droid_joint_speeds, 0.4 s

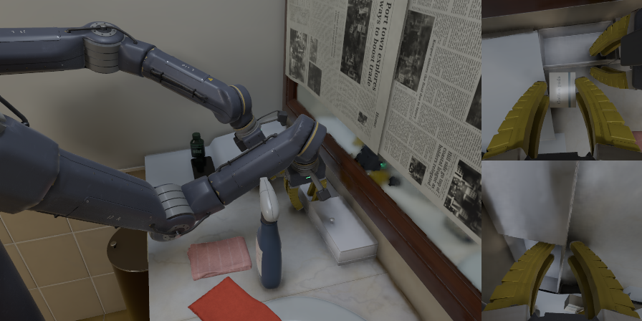R joints 38 -5 30 83 34 -129 -34, 680 -356 23, 25 7 -97, -78 61 -15, 25. L joints 85 -12 -114 59 90 -53 -120, 689 -243 83, 38 -28 -88, -60 -80 0, 48. Camera -3 -722 647, 64 55 -54, 64 -77 -4

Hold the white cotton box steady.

[-0.01, 0.00, 0.00, 0.00, 0.00, 0.01, 0.00, 1.00, 0.00, 0.00, 0.00, 0.00, 0.00, 0.00, 0.00, 0.58]
